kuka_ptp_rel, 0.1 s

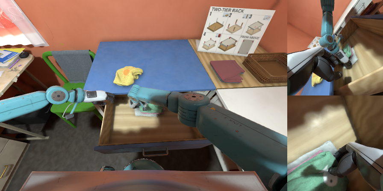R joints 67 -9 -95 43 52 -56 -38, 533 18 649, 36 -53 -77, -2 82 -57, 24, tips 14 27 124, 21 64 124, 4 69 124. L joints 62 67 -80 112 97 -24 -53, 463 194 803, 27 -18 -95, -25 93 -25, 26, tips 15 -26 124, 21 -67 125, 4 -68 125. Torso joints 247. Base. Head 0 55. Camera 165 0 1290, 57 0 -82, 0 -100 0

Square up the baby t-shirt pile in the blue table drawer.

R: PTP_REL {A1 0.17, A2 0.23, A3 0.02, A4 0.65, A5 -0.07, A6 -0.32, A7 0.31}
R: GRIP(9.3)
L: GRIP(26.6)
